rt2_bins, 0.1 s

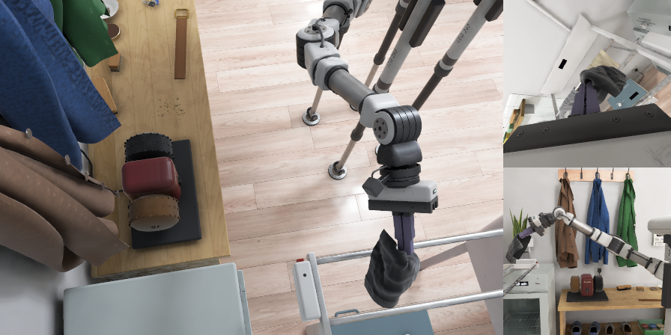R 544 725 1349, 19 84 -51, 65 -49 -58, 1. Camera 877 770 2147, -15 -34 -93, -93 36 1

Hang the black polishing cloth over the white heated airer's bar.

0 128 127 122 128 128 128 255
